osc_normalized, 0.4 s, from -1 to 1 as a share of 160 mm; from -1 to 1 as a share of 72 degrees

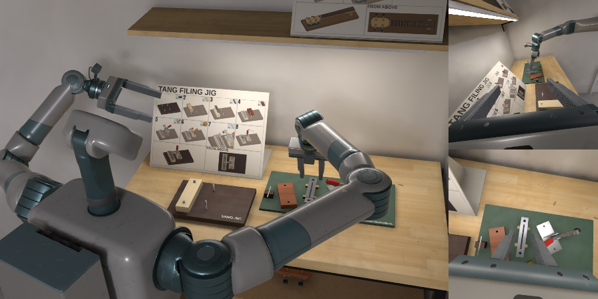R 776 -158 85, 34 10 -93, 28 -96 0, 49. L 609 326 304, 42 -84 -34, -90 -42 -8, 128. Base. Camera -518 -696 1114, 69 47 -55, 53 -85 -6

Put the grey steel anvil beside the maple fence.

[0.007, -0.001, -0.244, 0.000, 0.000, 0.000, 0.34, 0.000, 0.000, 0.000, 0.000, 0.000, 0.000, -1.00, 0.000, 0.000, 0.000]
